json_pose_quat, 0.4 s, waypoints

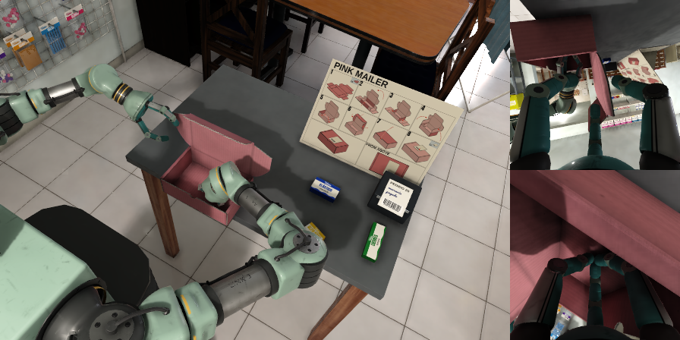R 533 -45 817, 28 38 -88, -96 9 -26, 4, tips 0 -11 146, 7 4 144, -9 6 147. L 585 141 948, 17 -88 -45, 89 33 -31, 57, tips 0 37 146, 32 -18 147, -32 -18 147. Base. Camera 30 -412 1753, 55 26 -80, 51 -86 7
{"right": {"position": [0.533, -0.045, 0.817], "rotation": [0.241, -0.673, 0.698, 0.043], "gripper": 0.004, "thumb": [0.000, -0.011, 0.146], "index": [0.007, 0.004, 0.144], "middle": [-0.009, 0.006, 0.147]}, "left": {"position": [0.585, 0.141, 0.948], "rotation": [0.338, 0.421, 0.742, -0.399], "gripper": 0.057, "thumb": [0.000, 0.037, 0.146], "index": [0.032, -0.018, 0.147], "middle": [-0.032, -0.018, 0.147]}, "base": [0.000, 0.000, 0.000]}

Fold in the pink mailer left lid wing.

{"right": {"position": [0.531, -0.046, 0.802], "rotation": [0.236, -0.672, 0.700, 0.045], "gripper": 0.031, "thumb": [0.000, -0.011, 0.147], "index": [0.044, 0.022, 0.154]}, "left": {"position": [0.537, 0.110, 0.944], "rotation": [0.336, 0.418, 0.743, -0.400], "thumb": [0.000, 0.037, 0.147]}}
